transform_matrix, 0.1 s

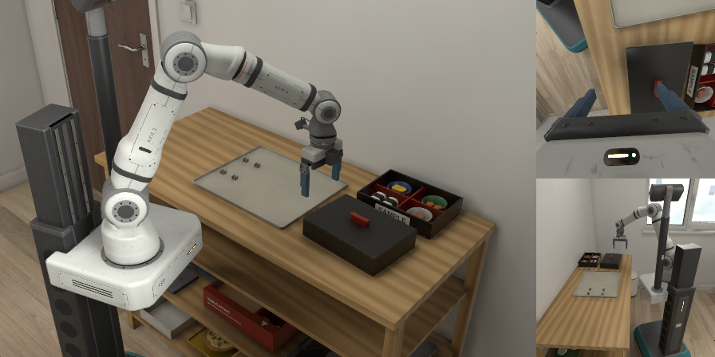R 478 293 210, 0 0 -100, 39 92 0, 110. Base. Camera 911 -1049 1073, -34 78 -52, 92 40 0
matrix: -0.922 0.386 0.005 0.478 0.386 0.922 0.001 0.293 -0.004 0.002 -1.000 0.210; gripper: 0.110
base: 0.000 0.000 0.000

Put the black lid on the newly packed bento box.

done
